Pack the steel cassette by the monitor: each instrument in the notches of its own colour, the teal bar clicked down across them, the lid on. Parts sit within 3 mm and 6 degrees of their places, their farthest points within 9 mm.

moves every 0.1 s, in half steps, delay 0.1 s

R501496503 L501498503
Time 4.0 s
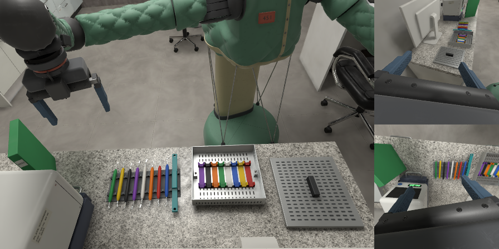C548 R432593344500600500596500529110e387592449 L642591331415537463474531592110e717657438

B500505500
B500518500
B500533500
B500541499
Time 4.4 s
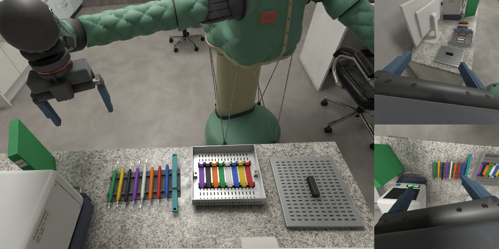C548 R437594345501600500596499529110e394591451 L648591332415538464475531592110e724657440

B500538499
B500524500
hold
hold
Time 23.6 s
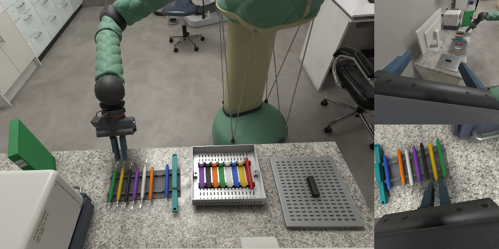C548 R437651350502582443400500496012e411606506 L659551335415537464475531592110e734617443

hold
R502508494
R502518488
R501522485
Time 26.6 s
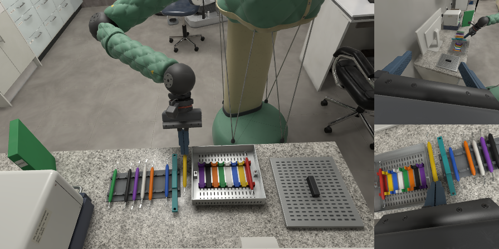C548 R493644349500582443400499500000e410602473 L659551335415537464475531592110e734617443

R583496509e504468411
R573496508e518502428
R575496508e539562446
R580496508498502499500e556594451
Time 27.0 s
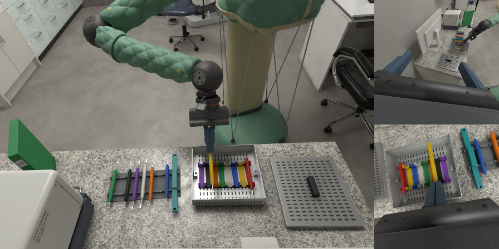C548 R510644350500582443400500500000e412601459 L659551335415537464475531592110e734617443

R584500507e565602452
R578502505e563586451
R564506504e554570463
R540508505e539552477
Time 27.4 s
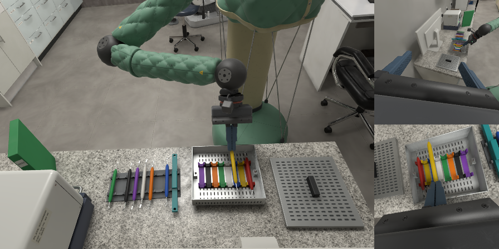C548 R526645351499582443400500501000e424618451 L659551335415537464475531592110e734617443

R518506504501500498500
hold
hold
hold
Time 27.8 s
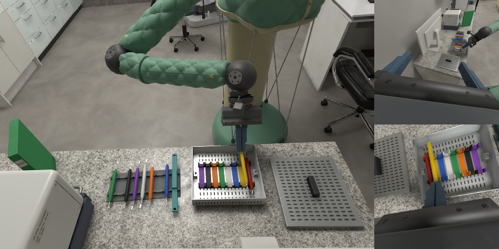C548 R530647351500582443400500501000e425621450 L659551335415537464475531592110e734617443

R501500503
R501512503
R501524503499500502500
R499532502
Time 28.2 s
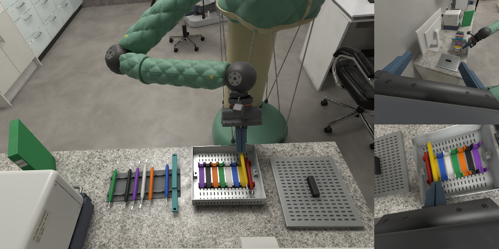C548 R530650351500582443400500501000e426622451 L659551335415537464475531592110e734617443

R499530502
R501524503
R501516503
R501508503
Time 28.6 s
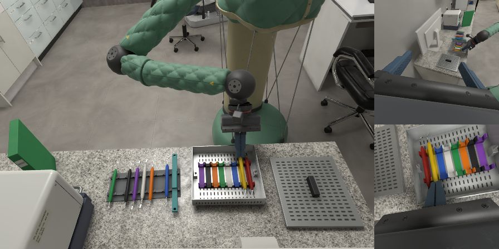C548 R530655351499582443400500501000e426623452 L659551335415537464475531592110e734617443

R501502503
hold
hold
R499496502
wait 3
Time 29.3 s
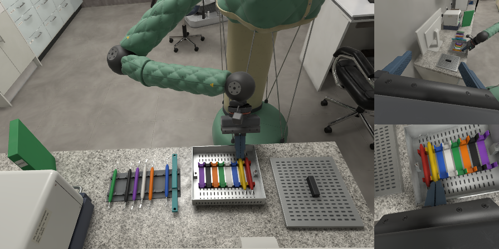C548 R530656351499582443400500501000e426623453 L659551335415537464475531592110e734617443

R501496503500500500510
R501496503500500500507
hold
hold
hold
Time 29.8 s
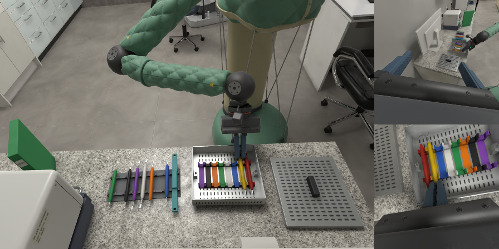C548 R530656351499582443400500501005e426623453 L659551335415537464475531592110e734617443

hold
R501494503
R501488503e509510497
R499478502
R499466502
R491452503
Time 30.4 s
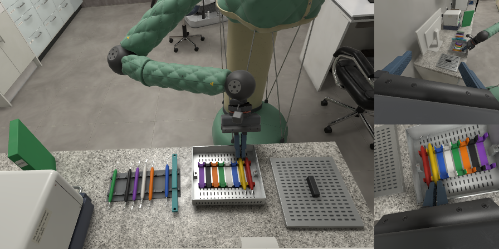C548 R530653351499582443400500501005e426623452 L659551335415537464475531592110e734617443

R473446506e477462494
R451454507500498500504e460442512
R438476509e451430526
R431490511500498500500e453426535
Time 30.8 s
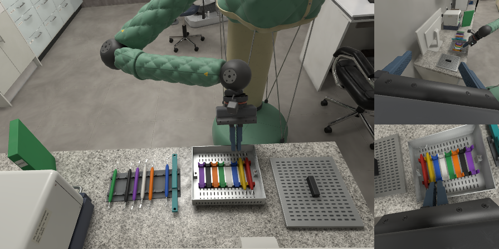C548 R523644352500582443400500500006e418610455 L659551335415537464475531592110e734617443

R429496510500498500500e458438543
R430496508e477482558
R430496508500498500500e497528573
R427496509e502536575
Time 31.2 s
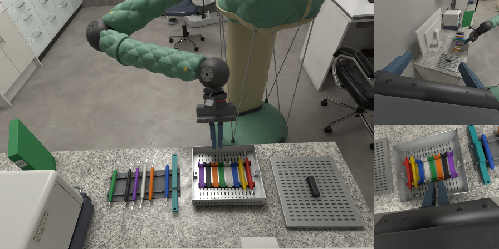C548 R509644353501583444400500499008e412604468 L659551335415537464475531592110e734617443

R417498510499498502500e496516575
R406498511501498503500e492502575
R396500509502498501500e495500578
R392502508500498500500e498502575
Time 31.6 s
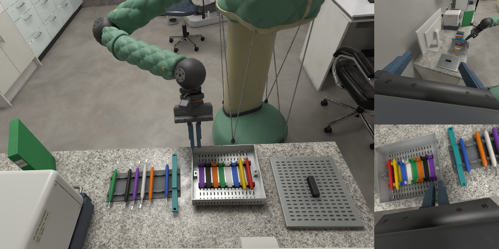C548 R491644355502583444400500497008e411607486 L659551335415537464475531592110e734617443

R405512500e499502554
R432526488e500500519
R462528481e500498494
R484524486e499498483
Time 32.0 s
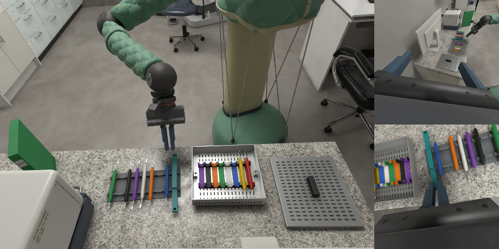C548 R473648354503583444400500496008e411608495 L659551336415537463474531592110e734617443

R498512493e497498482
Re499498485
R501494503500498500500
hold
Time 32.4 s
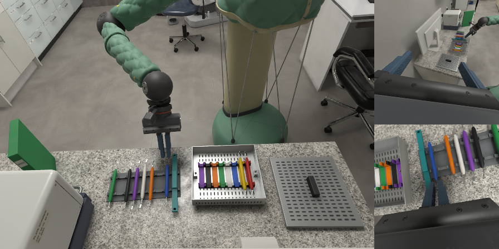C548 R472651352502583444400500496008e411608494 L659551335415537464475531592110e734617443

hold
R502500501
R502510494
R502518488
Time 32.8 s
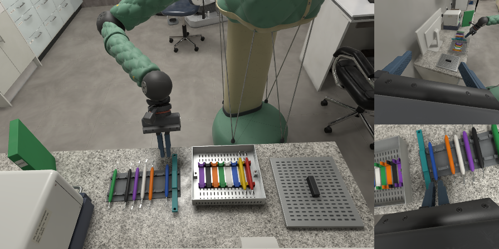C548 R472651352503583444400500495008e411607494 L659551335415537464475531592110e734617443

R501520485
R502516488
R502510494
R503504499
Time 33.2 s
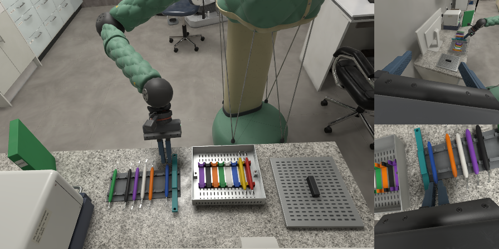C548 R472656349503583444400500495008e411607491 L659551335415537464475531592110e734617443

hold
hold
R499496502500500500492
hold
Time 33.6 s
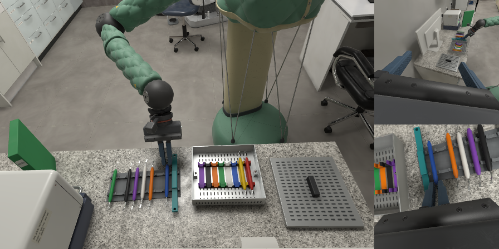C548 R472657348503583444400500495008e411607490 L659551335415537464475531592110e734617443

hold
hold
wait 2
R501482503e500500487
R503466503e498496487
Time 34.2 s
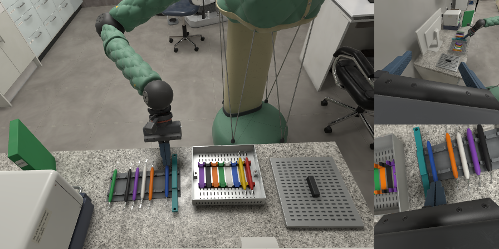C548 R472656348503583444400500495000e411608490 L659551335415537464475531592110e734617443

R509448503499502502500e496490480
R522438503
R555448506500502500500
R586468508500504500500
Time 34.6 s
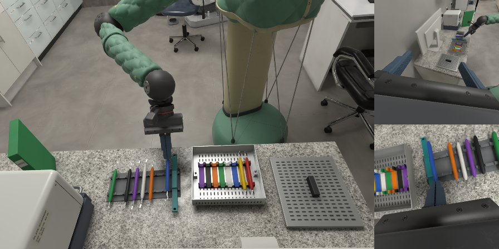C548 R477646349502583444400500497000e410605487 L659551336415537464475531592110e734617443

R605486508e500486418
R607492508500502500500e504488411
R598496510500502500500e510494415
R588496508e504474413
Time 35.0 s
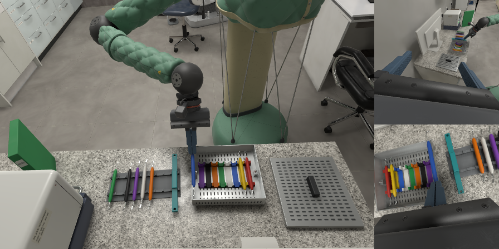C548 R498644350500583444400499499000e411603471 L659551335415537464475531592110e734617443

R582496508501502498500e511484417
R580496508501502498500e523512425
R577498509e539554441
R575500508500502500500
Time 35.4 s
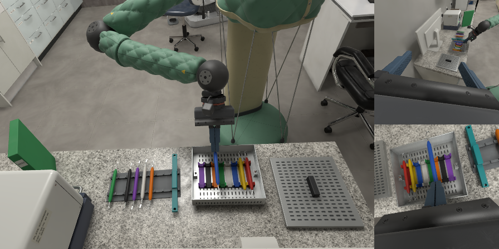C548 R514644351499583445400500501000e414605458 L659551335415537464475531592110e734617443

R567504508
R549506504
R528510505
R509506503
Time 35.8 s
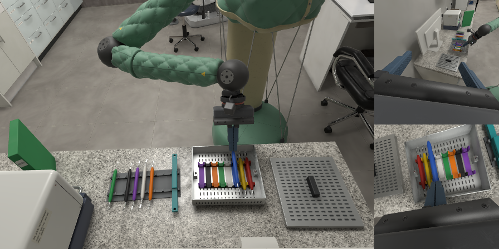C548 R525646351499583445400499501000e421615452 L659551335415537464475531592110e734617443

hold
hold
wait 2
R501498503498500499500
R499498504
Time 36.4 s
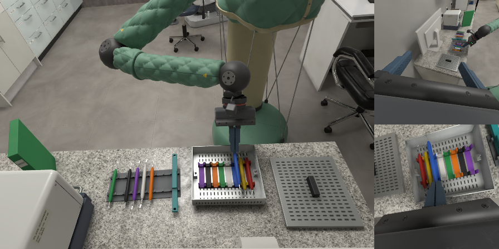C548 R525647351499583445400500501000e421615452 L659551335415537464475531592110e734617443

hold
hold
hold
R501510503e513518500
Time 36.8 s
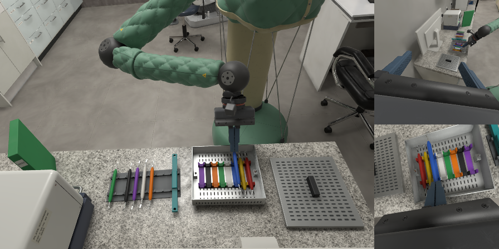C548 R525647352499583444400500501000e421615452 L659551335415537464475531592110e734617443

R501524503e513524504
R499532504e515524507
R499530502
R501524503
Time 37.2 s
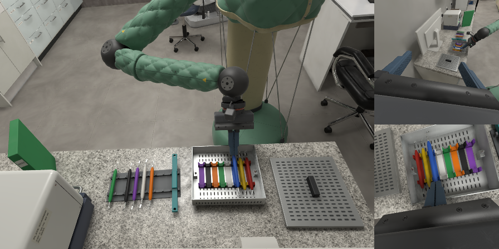C548 R525653352499583444400500501000e422618455 L659551335415537464475531592110e734617443

R501516503
R501508503
hold
hold
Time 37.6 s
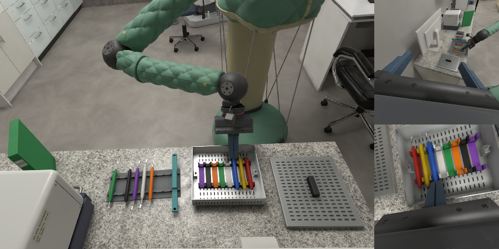C548 R525656352499583444400500501000e423619455 L659551335415537464475531592110e734617443

hold
R499498502500500500510
R499498502500500500507
hold
R501496503
hold
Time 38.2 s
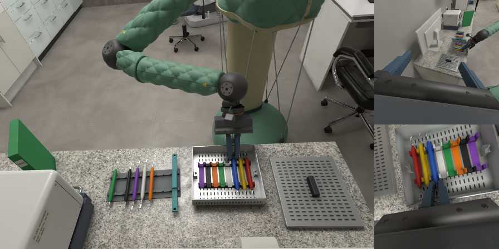C548 R525656352499583444400500501010e422619455 L659551335415537464475531592110e734617443

hold
hold
hold
R501494503
R501488503
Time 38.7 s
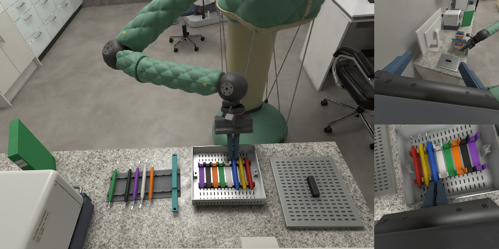C548 R525656352499583444400500501005e422619455 L659551335415537464475531592110e734617443

R499476502
R499464502
R491452503e494484487
R471446505e478460497
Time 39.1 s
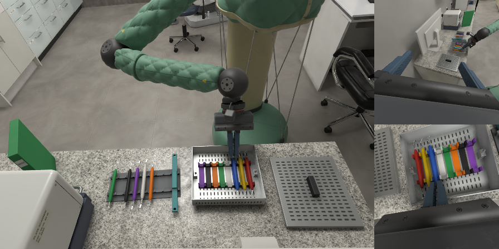C548 R524650351499583444400500501005e421616454 L659551335415537464475531592110e734617443

R449454506500498500507e462436513
R434472508e457426528
R432490509e472464547
R428496508500498500500e492514567
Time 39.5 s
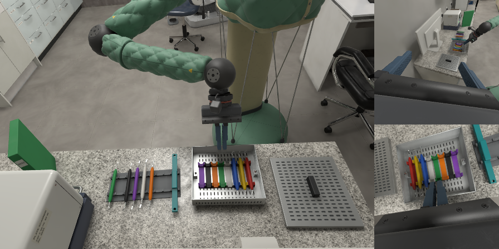C548 R512644352500583444400500500012e412603460 L659551336415537464475531592110e734617443

R420498507e498534582
R413498507e492518580
R403496508497498501500e494502576
R392496508e493502584
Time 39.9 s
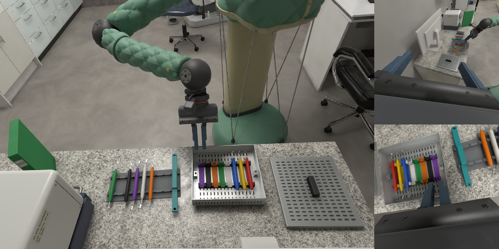C548 R494644353501583444400500499012e411607479 L659551335415537464474531592110e734617443

R383496509499498502500e497504583
R383496509e498502575
R384500508499498502500e501500566
R387502504e501500555
